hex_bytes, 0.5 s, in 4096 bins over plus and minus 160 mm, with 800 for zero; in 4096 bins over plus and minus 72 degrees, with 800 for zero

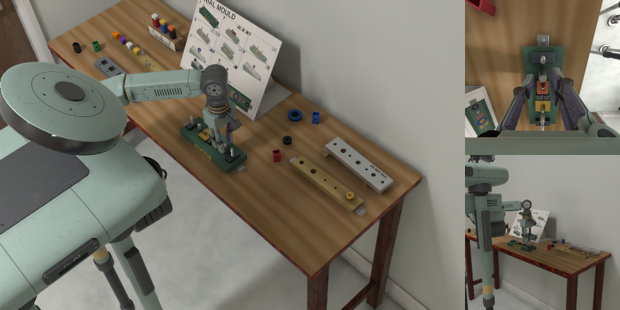R -151 1363 1208, 0 100 0, -75 0 -66, 32. Base. Camera 1437, -7 76 64, 100 9 0

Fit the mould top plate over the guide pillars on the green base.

B255DB65C8A782E810709800800800
